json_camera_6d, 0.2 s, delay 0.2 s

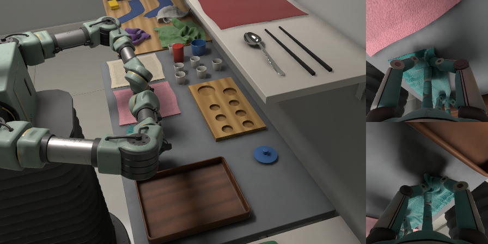R -103 128 1214, 6 76 65, -96 21 -16, 12, tips 0 1 144, 17 11 143, -17 12 144. L -137 26 1337, 5 76 65, 96 -21 17, 8, tips 0 15 141, 9 -4 139, -10 -4 140. Base. Camera 899, -6 -76 -65
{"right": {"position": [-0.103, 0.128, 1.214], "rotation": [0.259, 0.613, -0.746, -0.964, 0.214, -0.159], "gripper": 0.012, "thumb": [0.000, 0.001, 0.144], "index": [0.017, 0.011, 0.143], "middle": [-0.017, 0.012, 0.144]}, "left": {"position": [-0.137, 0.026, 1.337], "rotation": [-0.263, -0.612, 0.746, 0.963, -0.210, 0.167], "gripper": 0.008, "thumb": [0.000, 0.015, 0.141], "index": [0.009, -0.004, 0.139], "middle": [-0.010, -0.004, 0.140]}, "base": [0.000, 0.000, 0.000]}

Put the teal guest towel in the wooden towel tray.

{"right": {"position": [-0.103, 0.129, 1.214], "rotation": [0.259, 0.612, -0.747, -0.964, 0.214, -0.159], "gripper": 0.000, "thumb": [0.000, 0.017, 0.132], "index": [-0.001, 0.000, 0.133], "middle": [0.004, -0.002, 0.132]}, "left": {"position": [-0.138, 0.016, 1.328], "rotation": [-0.263, -0.613, 0.745, 0.963, -0.211, 0.167], "gripper": 0.017, "thumb": [0.000, 0.019, 0.145], "index": [0.014, -0.008, 0.145], "middle": [-0.013, -0.008, 0.145]}, "base": [0.000, 0.000, 0.000]}
